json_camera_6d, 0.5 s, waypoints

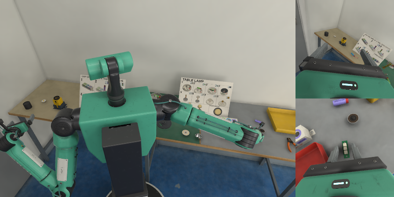R 782 283 1395, 41 25 88, 81 35 -47, 42. L -733 124 1096, -24 -42 87, 94 -33 9, 110. Base. Camera 1945, -2 -78 -62
{"right": {"position": [0.782, 0.283, 1.395], "rotation": [0.424, -0.904, 0.057, 0.810, 0.350, -0.471], "gripper": 0.042}, "left": {"position": [-0.733, 0.124, 1.096], "rotation": [-0.250, -0.843, -0.477, 0.939, -0.332, 0.095], "gripper": 0.110}, "base": [0.000, 0.000, 0.000]}

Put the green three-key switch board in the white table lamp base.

{"right": {"position": [0.783, 0.283, 1.394], "rotation": [0.424, -0.904, 0.058, 0.810, 0.350, -0.471], "gripper": 0.000}, "left": {"position": [-0.733, 0.124, 1.096], "rotation": [-0.251, -0.842, -0.477, 0.938, -0.333, 0.094], "gripper": 0.110}, "base": [0.000, 0.000, 0.000]}
